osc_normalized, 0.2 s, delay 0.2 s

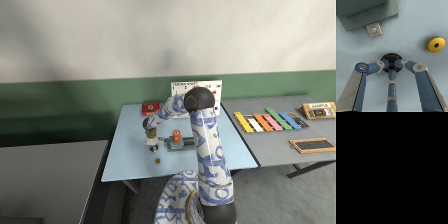R 399 256 17, 0 0 -100, -77 64 0, 16, tips 0 -17 145, 14 7 145, -13 8 145. Base. Camera 21 152 744, 70 1 -71, 1 -100 0

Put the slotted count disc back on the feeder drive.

[-0.005, 0.002, 0.201, 0.000, 0.001, 0.014, 0.99, 0.000, 0.000, 0.000, 0.000, 0.000, 0.000, 0.000, 0.000, 0.000, 0.000, 0.000, 0.000]
